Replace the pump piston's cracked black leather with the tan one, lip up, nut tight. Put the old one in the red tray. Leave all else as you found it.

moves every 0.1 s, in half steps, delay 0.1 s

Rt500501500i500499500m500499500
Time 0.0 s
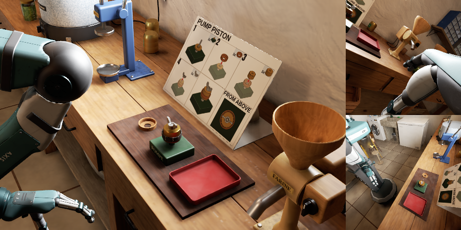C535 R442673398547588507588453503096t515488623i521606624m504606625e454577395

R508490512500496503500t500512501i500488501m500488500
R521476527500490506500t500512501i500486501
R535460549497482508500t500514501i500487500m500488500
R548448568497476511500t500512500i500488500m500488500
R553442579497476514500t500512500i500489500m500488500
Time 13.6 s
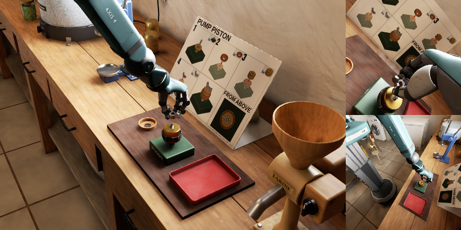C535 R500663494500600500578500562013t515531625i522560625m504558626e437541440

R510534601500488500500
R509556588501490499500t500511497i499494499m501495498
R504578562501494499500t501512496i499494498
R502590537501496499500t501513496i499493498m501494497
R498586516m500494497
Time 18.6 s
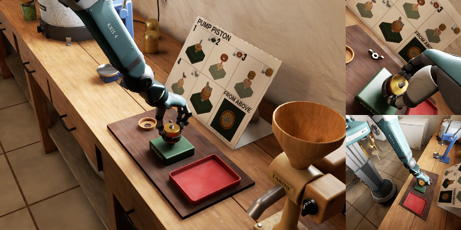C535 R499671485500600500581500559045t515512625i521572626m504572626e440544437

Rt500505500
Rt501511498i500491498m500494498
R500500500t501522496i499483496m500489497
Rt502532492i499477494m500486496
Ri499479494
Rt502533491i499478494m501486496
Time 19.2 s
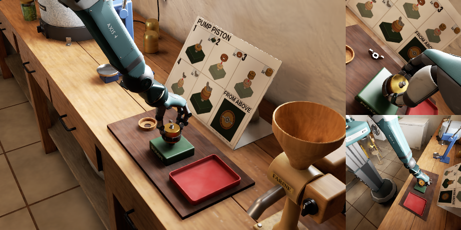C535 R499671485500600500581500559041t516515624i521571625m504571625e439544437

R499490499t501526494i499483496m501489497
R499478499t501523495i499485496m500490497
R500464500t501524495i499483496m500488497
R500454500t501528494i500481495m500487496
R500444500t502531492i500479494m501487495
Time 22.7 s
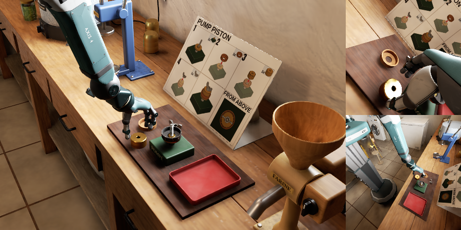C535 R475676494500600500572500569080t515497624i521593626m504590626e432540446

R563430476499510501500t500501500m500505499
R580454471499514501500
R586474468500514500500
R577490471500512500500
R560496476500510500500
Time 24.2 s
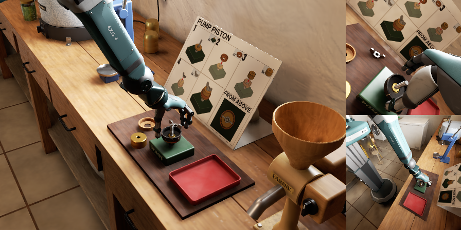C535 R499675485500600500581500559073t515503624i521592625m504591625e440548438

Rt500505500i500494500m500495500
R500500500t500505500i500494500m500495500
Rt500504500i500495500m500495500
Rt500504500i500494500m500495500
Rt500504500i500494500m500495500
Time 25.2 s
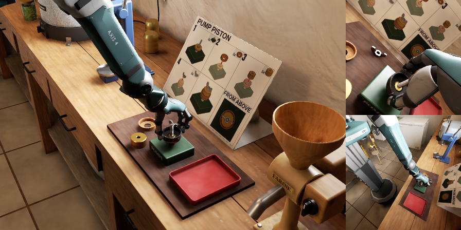C535 R499675485500600500581500559054t515510624i521579625m504580625e440548438

Ri500493499m500496499
Rt501514498i500491499m500494499
Rt501513499i500490499
hold
R501498499
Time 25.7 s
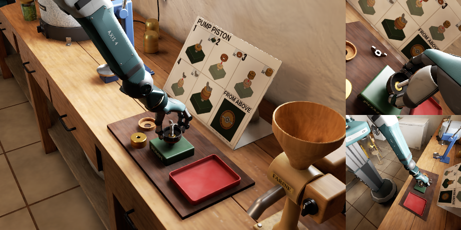C535 R499675485500600500581500559052t515512624i521579625m504580625e440548438

R501488499
R500478500
R500466500
R499456499
R500448500
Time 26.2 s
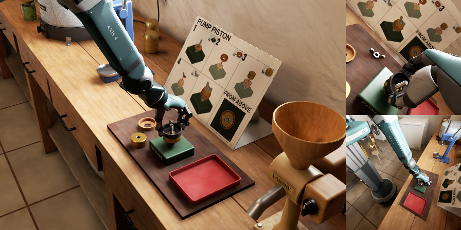C535 R499670485500600500581500559052t515512624i521578625m504579625e439542437

R500448500
R500466500
hold
hold
hold
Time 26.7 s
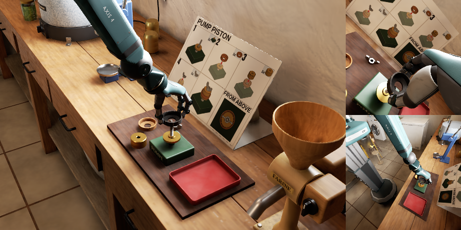C535 R499661485500600500581500559052t515512624i521578625m504579625e438535436

R515500481500504500500
R532500458500510500500
R548500435500514500500
R557500421500518500500
R565506414500518500500
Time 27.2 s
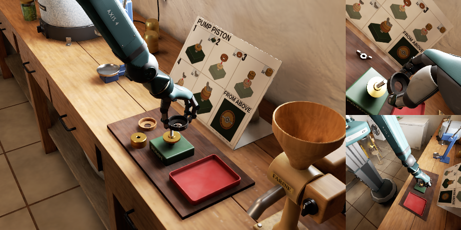C535 R506661475500600500585500552052t515512624i521578625m504579625e442536430

R565514414500518500500
R560536421500516500500
R551560432500514500500
R532580453500510500500
R518586472
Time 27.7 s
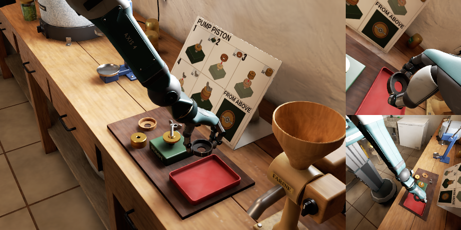C535 R521671456499600500592501539052t515512624i521578625m504579625e449548421

R507578487
R502564496
R500546500
R499532499
R500516500
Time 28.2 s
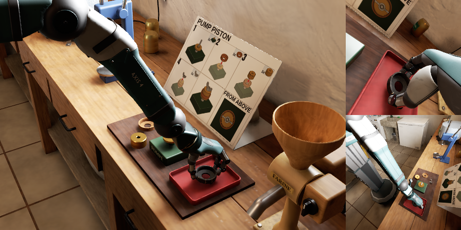C535 R522688454499600500593501538052t515512624i521578625m504579625e450564420

hold
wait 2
R500498500t501507500i499496500m500498500
R500498500500500500500t500501500i500499500m500499500
R500498500t500498500i500502500m500502500
R500494500t500496500i500504500m500504500
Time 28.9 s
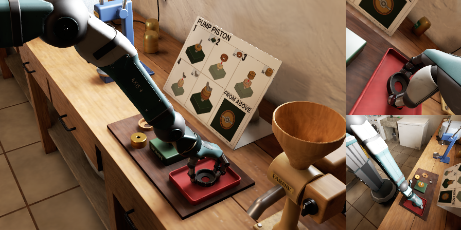C535 R522689454500600500592500538054t515510624i521580625m504580625e450564420

R500476500t500490500i500512500m500511500
R499452501t500485500i500517500m500516500
R494424508500498500500t500489500
R487406521500496500500
R471408542500492500500i500501500
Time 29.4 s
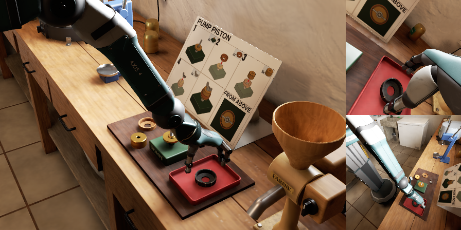C535 R521674456500600500592500539086t515496624i521597625m504597625e449549421

R457424563499488501500
R446446579499484501500
R440464588499482501500
R437480593500480500500
R435490594500480500500
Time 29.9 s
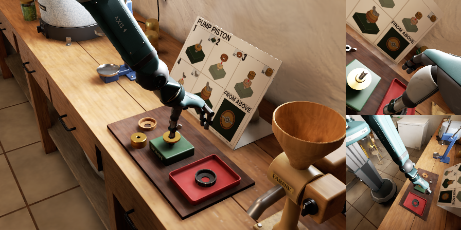C535 R507661475500600500585500552086t515496624i521597626m504597625e442536431

R434496596500480500500
R434498596501480501500
R434500596501480501500
R434504596500480500500
R434514593500482500500
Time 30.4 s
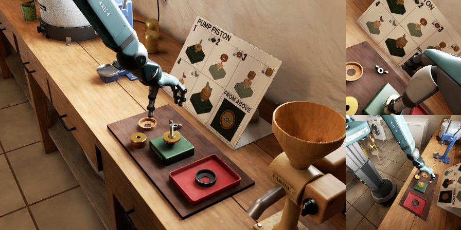C535 R490661500500600500574500567086t515496624i521597626m504597625e433537443

R438528589501482501500
R449554574500486500500
R462576553500490500500
R477578531500494500500
R490564515
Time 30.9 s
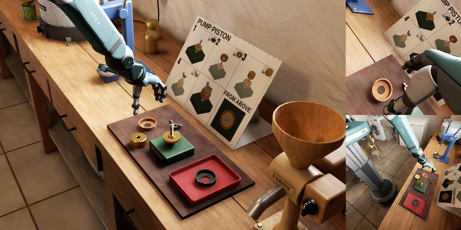C535 R479675516499600499566501575086t515496624i521597626m504597625e428552452

R496536504
hold
R500500500
hold
R500504500t500504500i500496500m500495500
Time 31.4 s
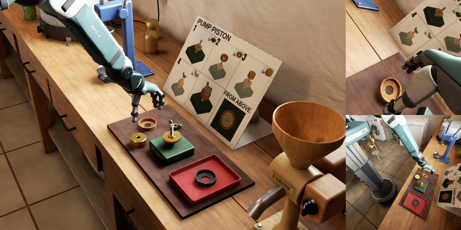C535 R479680517500600500566500575086t515496624i521597626m504597625e427557452

R500520500
R501538501t500504500i500496500m500495500
R503544503t500504500i500496500m500495500
R501540501t500504500i500496500m500495500
R500524500t500504500i500496500m500495500
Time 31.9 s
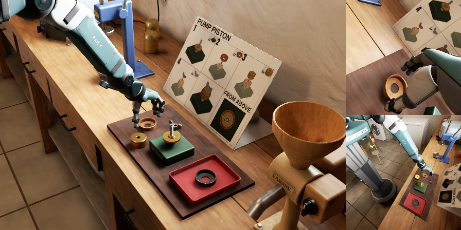C535 R479688517499600500566501575073t515502625i521590626m504589625e427566452

Rt500504500i500496500m500495500
R500500500t500504500i500496500m500495500
R500502500t500504500i500496500m500495500
R500504500t500504500i500496500m500495500
Rt500504500i500495500m500495500
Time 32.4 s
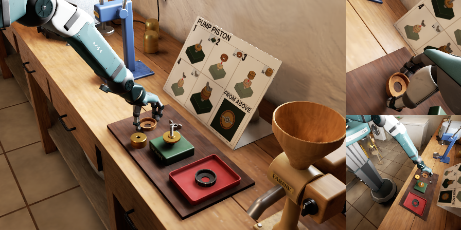C535 R479690517500600500566500575060t515508625i521584626m504582625e427568452

Rt500504500i500495500m500495500
Rt500504500i500495500m500495500
Rt500499500i500495500m500500499
Ri500495500
Ri500498500m500501500
